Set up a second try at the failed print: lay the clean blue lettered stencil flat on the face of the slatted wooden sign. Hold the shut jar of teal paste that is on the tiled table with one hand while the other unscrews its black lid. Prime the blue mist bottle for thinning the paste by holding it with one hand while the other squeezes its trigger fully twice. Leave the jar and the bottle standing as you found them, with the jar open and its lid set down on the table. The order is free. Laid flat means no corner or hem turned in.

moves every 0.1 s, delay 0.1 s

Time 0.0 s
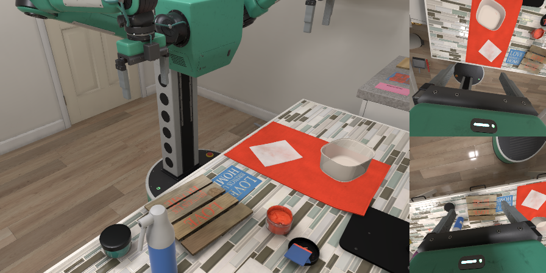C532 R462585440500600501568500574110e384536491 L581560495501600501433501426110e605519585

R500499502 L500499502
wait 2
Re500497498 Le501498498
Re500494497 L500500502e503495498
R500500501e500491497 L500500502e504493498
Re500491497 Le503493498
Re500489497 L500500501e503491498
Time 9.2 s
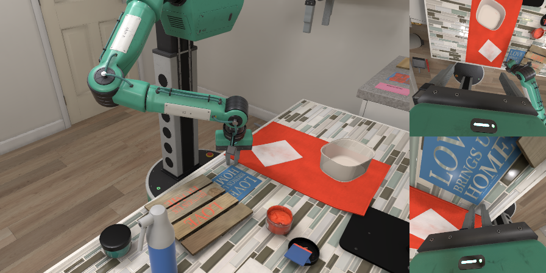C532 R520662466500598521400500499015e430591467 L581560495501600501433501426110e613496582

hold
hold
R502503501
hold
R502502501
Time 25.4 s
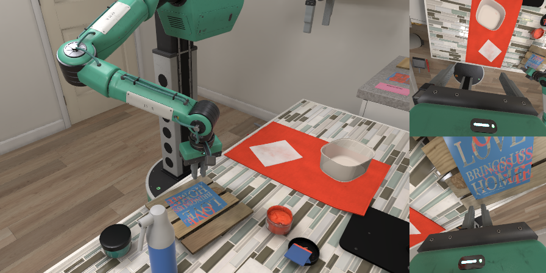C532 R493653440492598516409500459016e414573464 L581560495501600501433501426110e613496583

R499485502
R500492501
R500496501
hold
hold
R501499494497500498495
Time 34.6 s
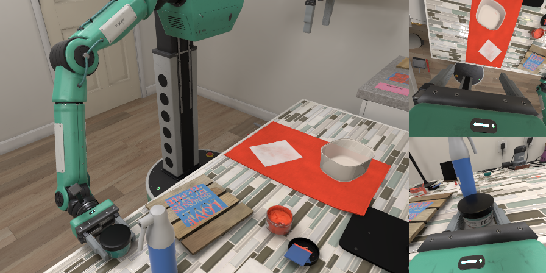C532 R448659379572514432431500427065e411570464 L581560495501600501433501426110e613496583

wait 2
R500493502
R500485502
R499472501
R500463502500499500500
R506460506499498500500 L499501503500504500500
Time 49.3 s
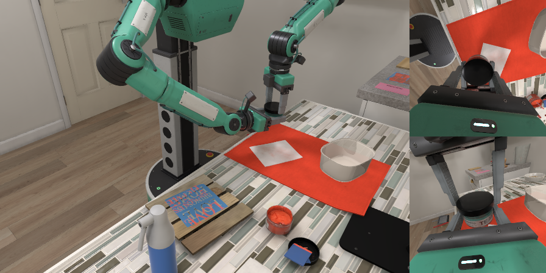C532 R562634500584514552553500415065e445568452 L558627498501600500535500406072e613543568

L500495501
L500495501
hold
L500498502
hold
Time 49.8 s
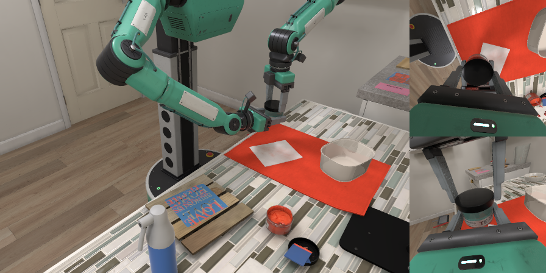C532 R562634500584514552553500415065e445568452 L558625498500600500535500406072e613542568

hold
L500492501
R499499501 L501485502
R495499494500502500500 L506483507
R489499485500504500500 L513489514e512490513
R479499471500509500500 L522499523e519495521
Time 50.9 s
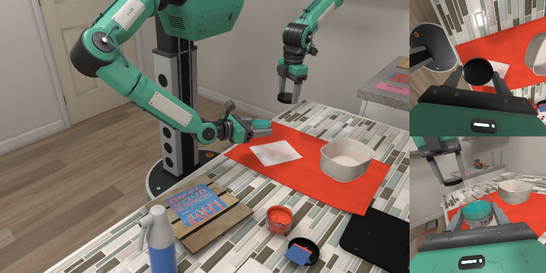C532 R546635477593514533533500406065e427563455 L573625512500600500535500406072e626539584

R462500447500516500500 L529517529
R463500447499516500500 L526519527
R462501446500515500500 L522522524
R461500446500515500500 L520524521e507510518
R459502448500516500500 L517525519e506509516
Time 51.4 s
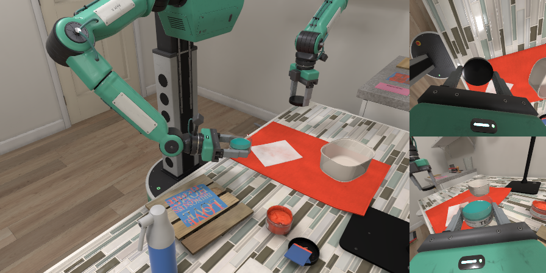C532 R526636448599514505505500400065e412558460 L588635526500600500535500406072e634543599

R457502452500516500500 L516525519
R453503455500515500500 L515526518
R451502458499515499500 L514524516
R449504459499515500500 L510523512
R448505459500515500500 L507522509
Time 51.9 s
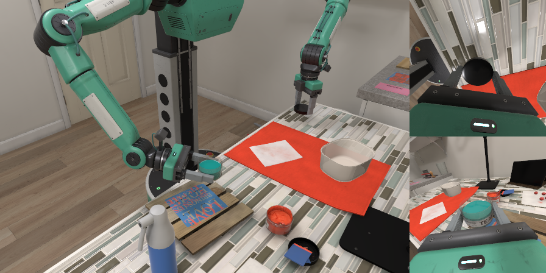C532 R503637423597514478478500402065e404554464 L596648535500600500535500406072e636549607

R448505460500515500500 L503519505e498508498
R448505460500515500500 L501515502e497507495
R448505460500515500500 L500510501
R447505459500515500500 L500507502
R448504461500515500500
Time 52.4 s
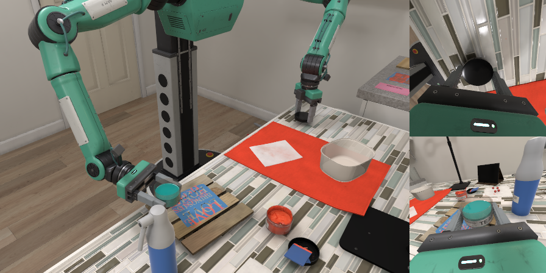C532 R475641400587514454453500412065e400553466 L598657537500600500535500406072e636554608

R448504462500514500500e506507497 L500500501
R455508467499512500500
R465512473499510500500
R479519484500507500500
R490522493500504500500
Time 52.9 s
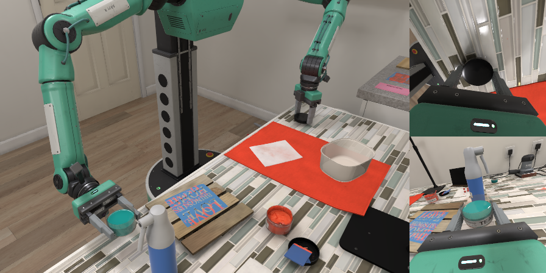C532 R451645382575514435435499424065e403557465 L598658537500600500535500406072e636555608

R497523499
R500522501
R501516501
R501510502
hold
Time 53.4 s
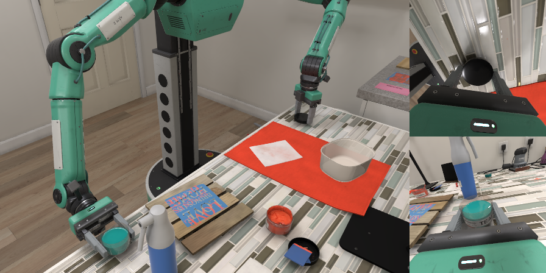C532 R448657379573514433432500427065e410569464 L598658537500600500535500406072e636555608

R500500502
hold
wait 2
R500500501 L500501501
R500503501 L500504501
R500504501 L500505501
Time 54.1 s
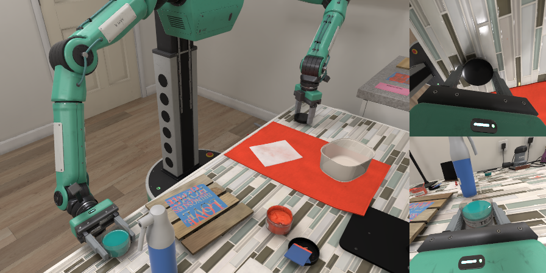C532 R448658379573514433432500427065e411570464 L598659537500600500535500406072e636555608

R500498501 L500498501
hold
R500498501
hold
hold
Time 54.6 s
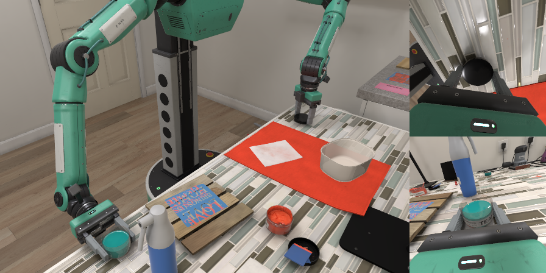C532 R448659379573514433432500427065e411571464 L598659536500600500535500406072e636555607

hold
hold
L500502502
L500504502
L500505501
L500505501
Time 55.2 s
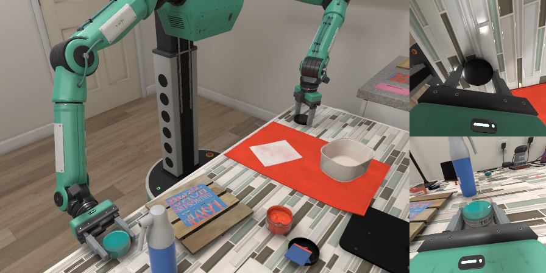C532 R448659379573514433432500427065e411571464 L598660537500600500535500406072e636556608

L500499501
hold
hold
hold
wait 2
R500498501500500500515 L500499501500500500513
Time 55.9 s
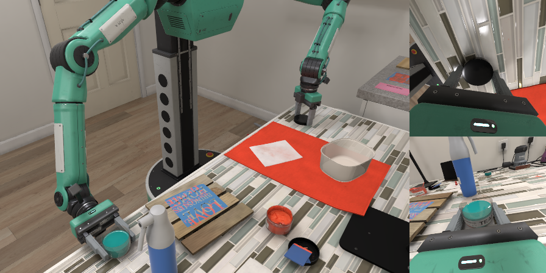C532 R448659379573514433432500427065e411571464 L598660537500600500535500406072e635556608

hold
hold
hold
R500498502500500500510 L499499501500500500513
R500491502501500501500 L499492502
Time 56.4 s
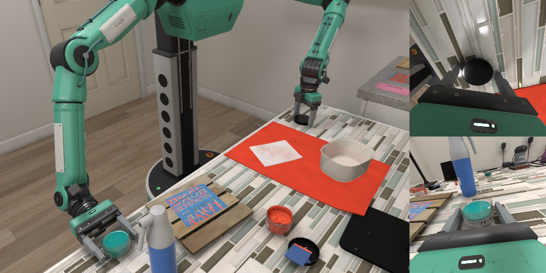C532 R448659379573514433432500427080e411571464 L598660537500600500535500406085e635556607

R499480502502500502500 L500482502
R498469503503500503500 L500470501499500501500
R499462504504500504503 L498462499498499502503e505479506
R504463503504502505500 L496460497497497506500
R511469502504505504508 L493463494495496510503
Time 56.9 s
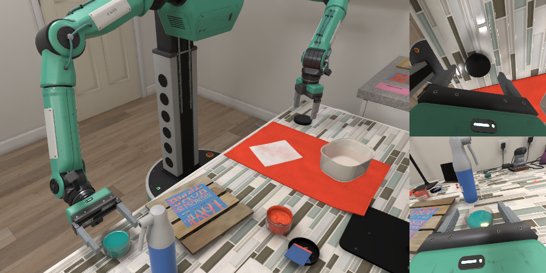C532 R448648380572520433432500427093e403557465 L598649536499600499535499407101e637550610

R523476502505510503500 L491466492493495513500
R530482501505514503506 L489469491493493515503
R533487502504514503500 L488469490492493516500
R531489502504514503503 L488468490492493516500e503502518
R523492502503511503500 L489470491492494515500e503501518
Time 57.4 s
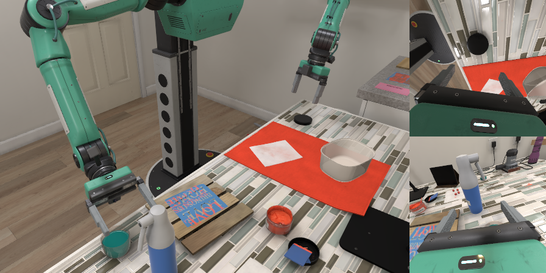C532 R459637380556530423419501441107e396546468 L593632532477596486545498411107e640547621

R515494502502507502500 L491472491493494514503e502502515
R507497502501503501500 L493479494495495511500
L495486496497497507500
R500499501 L496493499498499504500
hold
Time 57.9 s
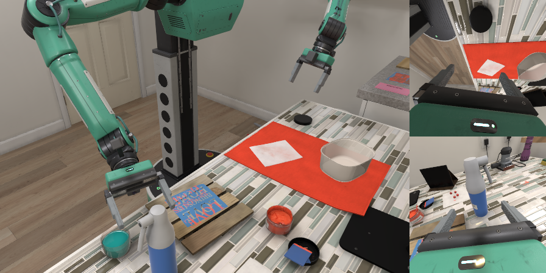C532 R467635380546534418413500451110e396545468 L588620527459587474554500416110e641548628

hold
R502502497
R506506491
R511513482
R515517475500500500494
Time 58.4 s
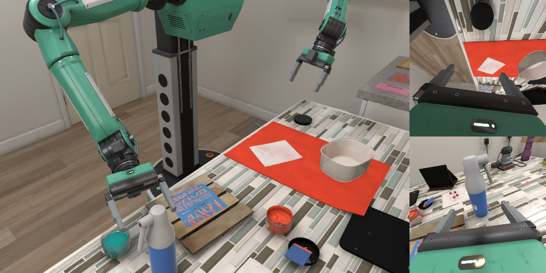C532 R468636378547534418413500450110e398547467 L588619527458586473554500416110e641548628

R517518472
R516514473500501500488
R515510475 L500499502
R513506478499500500476
R509502485
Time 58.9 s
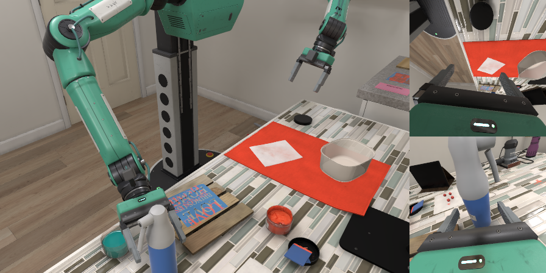C532 R476645364546534418413500451093e411558461 L588619527458587473554500416110e641548628

R505501493
R501499498
Re505499497
hold
R501498501500500500477
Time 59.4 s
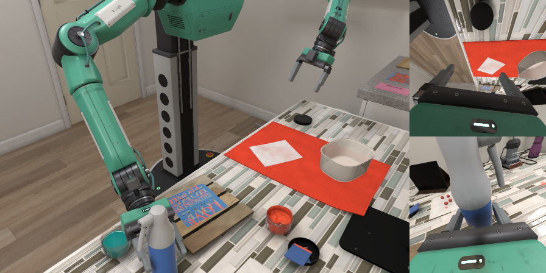C532 R478646359547534418413500450069e415561459 L588619527458587473554500416110e641549628

hold
hold
R500498502
R500498502500500500490
R500498502500500500490
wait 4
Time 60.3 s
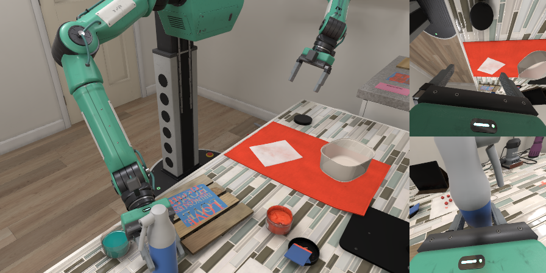C532 R479646360547534418413500450056e415561459 L588619527458587473554500416110e641549628

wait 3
R500497502
hold
hold
R500491501
R500483501
R500471502
R500462504
R506460510500497500500
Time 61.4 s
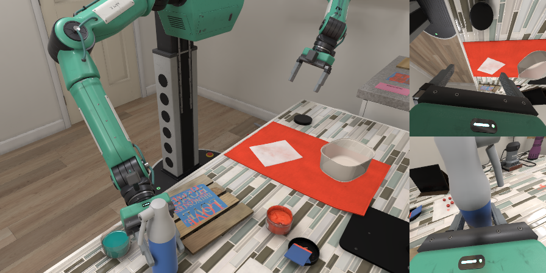C532 R479641360546534418413500451056e412557459 L588619527458587473554500416110e641549628

R514465517500494500500
R525474529499489500500
R533484540499485500500
R540491549500482500500
R543494554500480500500
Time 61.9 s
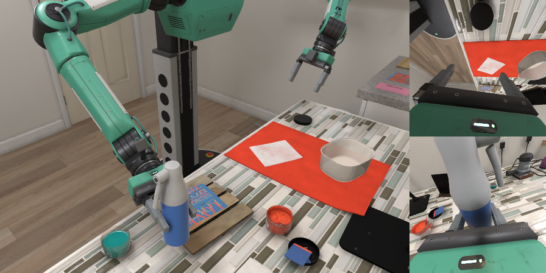C532 R488626371557534426421500439056e404549463 L588619527458587473554500416110e641549628

R544496556500479500500
R545497557500479500500
R545497557500479500500e506500496
R544497557500480499500
R544496557500480499500 L499498500499499501500
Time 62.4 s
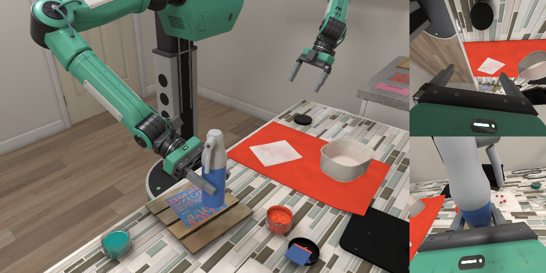C532 R510624399580535451448500415056e402548464 L588619527458587473554500416110e641549628

R543497559500479500500 L496496497497499503500
R540497561500479500500 L493491492495498507500
R536498562500480500500 L491488489493498510500
R533499564500480500500 L489486486491497511500
R531499565500480500500 L488486485490497511500
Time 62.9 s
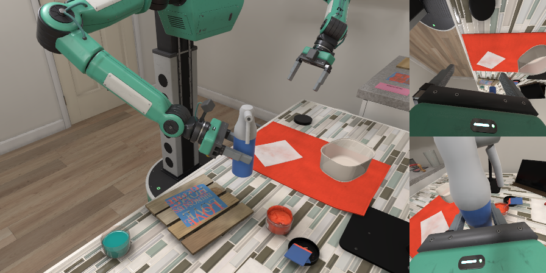C532 R531623428592534482481500402056e408550461 L586616524451581467556500417110e641552629

R530499567500480500500 L488485485490497512500
R529499567500480500500 L488485485491497513500
R528499567500480500500 L488485485491497513500
R527499564500480500500 L488485485490497512500e495519499
R527499565500480500500 L488484485490497512500
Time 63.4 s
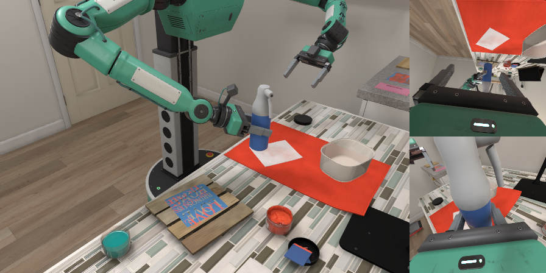C532 R546623462593534515516500401056e419551455 L579609515437562452560499420110e639561631

R527499564500480500500 L489484486491497512500
R524499560500482500500 L491486487491497511500
R521498553499484500500 L492487489492497510500
R515498539499488500500 L493490492494498507500
R509499524500493500500 L495493496496499504500
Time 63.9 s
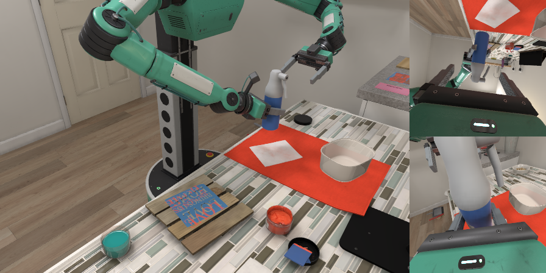C532 R560624493583534545548500412056e440551449 L574602507430539441565500424110e636572631

R503499512500497500500 L497496499
L498499501500500501500
L499499501
hold
hold
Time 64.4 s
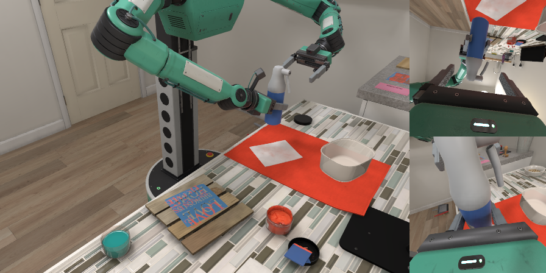C532 R562623499579534550554500416056e446550448 L573600506429535439565500424110e635574630

hold
R500499501
R499500500
hold
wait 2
L496500499
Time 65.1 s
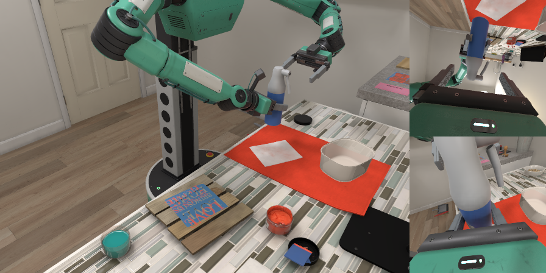C532 R562624499579534550553500416056e446550448 L573600506429535439565500424110e635574630

L492502495
L485505489
R500498501 L479507484499500500500
L476508482
L476508482500500500496
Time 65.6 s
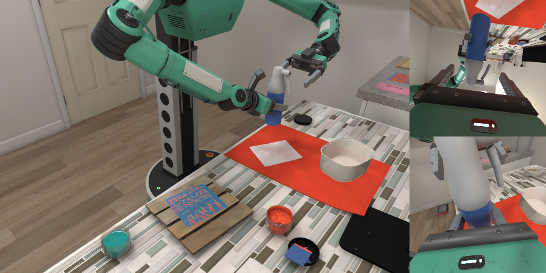C532 R562624499579534550553500415056e446550448 L566603500429534439565500424110e633576625

L478507483e493503474
L481507485500500500497e493503477
L483507487e493504481
L486506490e493505484
L490503493e495503489
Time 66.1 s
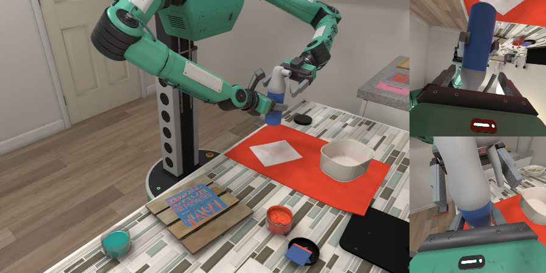C532 R562624499579534550554500416056e446550448 L556607491428534439565500424103e630578613

L493502497
hold
L499500501
hold
L500499501
L500499502499500500469
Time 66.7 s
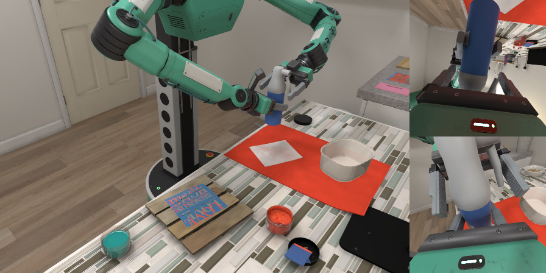C532 R562624499579534550553500416056e446550448 L553608489429534439565500424103e628579609

L499498503
L498499504500500500460
L496498505500500500470
L499498503
hold
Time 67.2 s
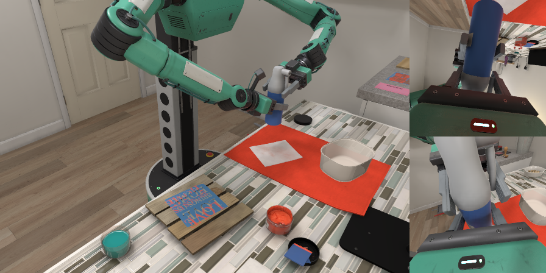C532 R562624499579534550554499416056e446550448 L553608490428534439565500424067e628579610

L499498502
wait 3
L501498501499499500513
L502498499499499500528
L503498499
L502500500500500499500
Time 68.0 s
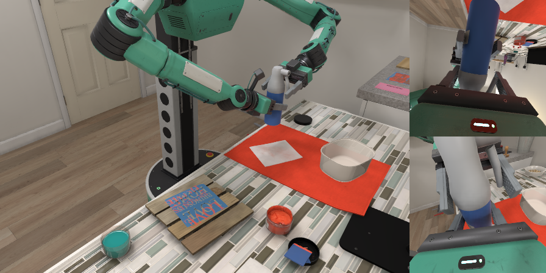C532 R562624499579534550554499416056e446551448 L553608490429533439565500424093e628579610

hold
L500499500500500500477
L499499502
L498499504500500500460
L497499505500500500490
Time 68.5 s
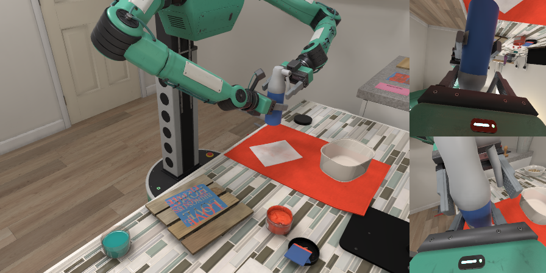C532 R562624499579534550554500416056e446550448 L554608489429534439565500424083e628579610

R499499503501500501500 L499499503499500499490
L498499504499500499490
L499499503499500499490
L499499502499500500490
L499499502499500500490
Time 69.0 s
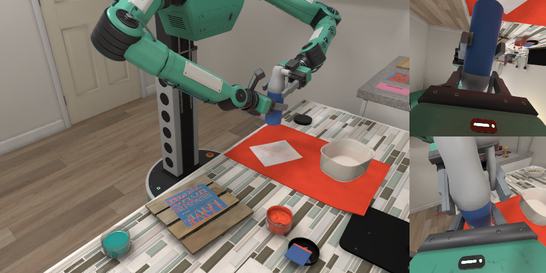C532 R562624499579534550554499416056e446551448 L552608491429534439565500424067e629579610

hold
hold
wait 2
L501499500499500499513
L502499499499500499530
L502499499
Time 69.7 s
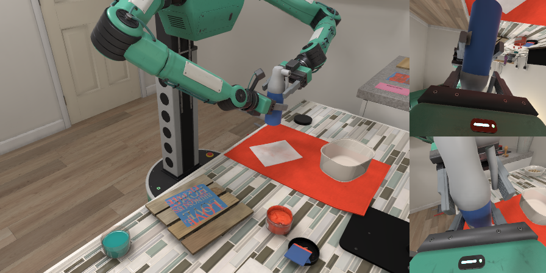C532 R562624499579534550554499416056e446550448 L553608490429534439565500424072e629579610

L502499500500500500504
L505497503
L508495508500500500503
L516491515
R499499501 L523488521500500500505
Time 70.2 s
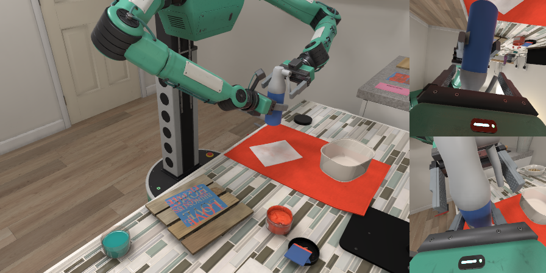C532 R562624499579534550554500416056e446550448 L556607491429534439565500424102e629579611

R496499494500502500500 L528486525
R493498484500506500500 L528485527500500500503e510492531
R486498467500511499500 L529481528e510489532
R479498454500515499500 L529478528e509489532
R474499443500517500500 L530476527e507489531
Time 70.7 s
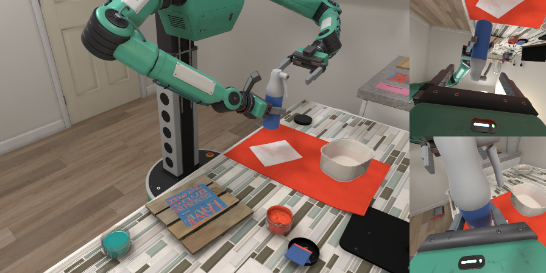C532 R558624489584534541544500410056e440551449 L571599504429534439565500424110e634575627

R474499441500518500500 L527475525e506488528
R475499440500519500500 L521479519
R474499440500520500500 L514487513
R473498439500519500500 L506493507
R472499439500519500500
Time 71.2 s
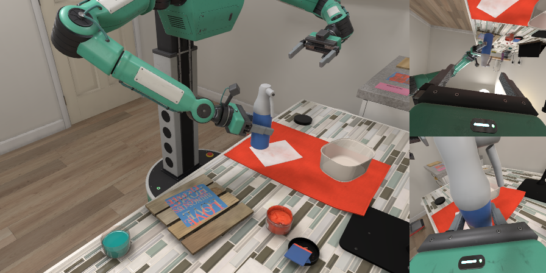C532 R545624457593534511512500401056e419551455 L582590514429534439565500424110e637569640

R473498440499519500500
R472498439499520500500
R469499440500520499500
R467500443500519499500
R463500444500519500500
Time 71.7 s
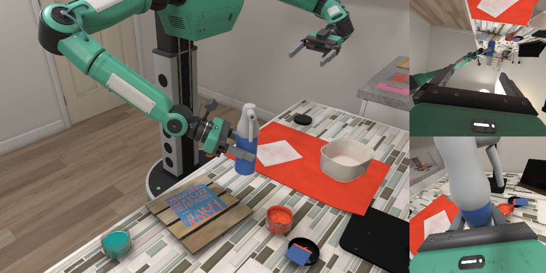C532 R531624428592534482481500402056e408551461 L582589514429534439565500424110e637569640

R462501447500519500500
R459502447500520500500e494495503
R459502449499520500500
R458502448499520500500
R457503448500520500500
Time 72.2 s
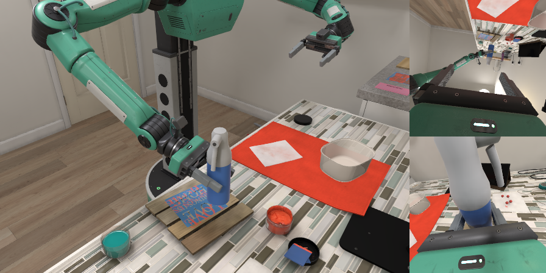C532 R509626396579534449445500416056e403549463 L582590514429534439565500424110e637569640

R457502448500520500500
R457502449500520500500
R458504452500519500500
R461505455500518500500
R469510464500514500500e515509492
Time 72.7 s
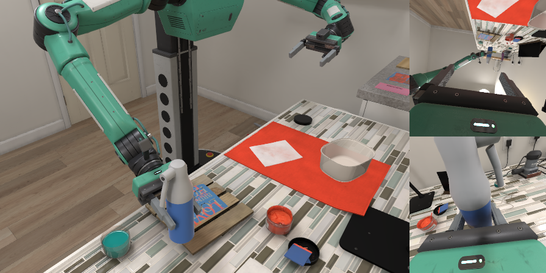C532 R487628369557534425420500440056e404551463 L582590514429534439565500424110e637569640

R478515474500510500500
R489522487499506500500
R496527496
R501527502
R501523502
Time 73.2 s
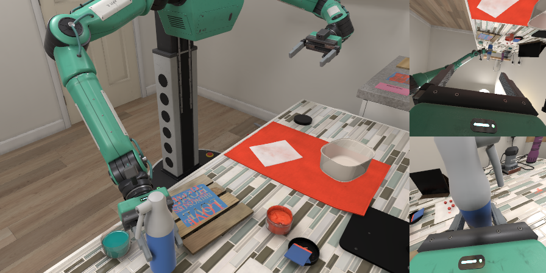C532 R478639359546534418413500451056e411557460 L582590514429534439565500424110e637569641

R501515502
R501508502
R501502502
R500500502
R500499501500500500500
